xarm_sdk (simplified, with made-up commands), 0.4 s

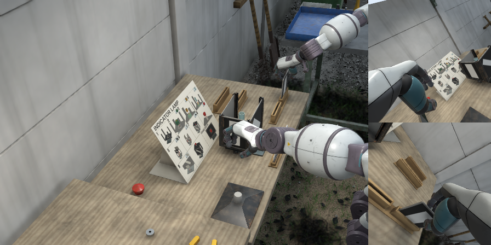R 549 -456 913, 4 -40 -92, 100 -1 4, 23, tips 21 36 153, 33 80 154, 9 80 155. L 529 409 1091, 38 -18 -91, -82 38 -42, 37, tips 22 -29 153, 34 -87 155, 9 -87 155. Base. Camera 170 1526 2029, 37 -73 -57, -91 -41 -6
right.set_servo_cartesian([549.0, -456.1, 913.4, 177.3, 23.6, 88.6])
right.set_gripper_position(165)
right.move_thumb(21.1, 36.4, 152.9)
right.move_index(33.4, 79.9, 154.3)
right.move_middle(8.6, 79.8, 154.6)
left.set_servo_cartesian([529.2, 408.7, 1090.9, -155.3, -0.2, -115.2])
left.set_gripper_position(267)
left.move_thumb(21.7, -29.3, 153.2)
left.move_index(33.6, -86.9, 154.8)
left.move_middle(9.4, -87.3, 154.9)
base.move(0.0, 0.0, 0.0)

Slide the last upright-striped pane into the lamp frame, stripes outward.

right.set_servo_cartesian([549.4, -456.1, 913.9, 177.2, 23.5, 88.5])
right.set_gripper_position(104)
right.move_thumb(21.1, 40.4, 152.9)
right.move_index(33.4, 76.0, 154.3)
right.move_middle(8.6, 74.8, 154.6)
left.set_servo_cartesian([528.8, 409.1, 1090.5, -155.3, -0.2, -115.2])
left.set_gripper_position(266)
left.move_thumb(21.3, -29.0, 154.0)
left.move_index(33.6, -87.4, 154.8)
left.move_middle(9.4, -87.2, 155.0)
base.move(0.0, 0.1, 0.0)
